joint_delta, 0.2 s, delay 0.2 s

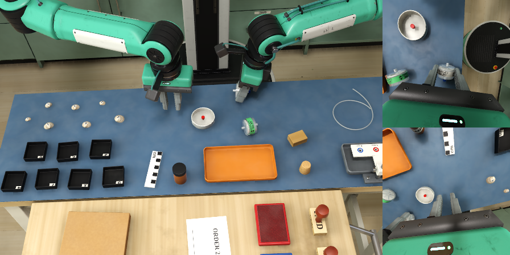R joints 78 31 -82 99 -100 93 -106, 583 -105 71, 0 0 -100, -13 -99 0, 20. L joints 76 36 -90 110 83 -74 153, 510 74 23, -4 -23 -97, -98 18 0, 41. Torso joints 576. Camera 1280 -29 948, -58 -3 -81, 2 100 -5

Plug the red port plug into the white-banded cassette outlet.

R496455492476490496521500 L495541535510556547459490 T499
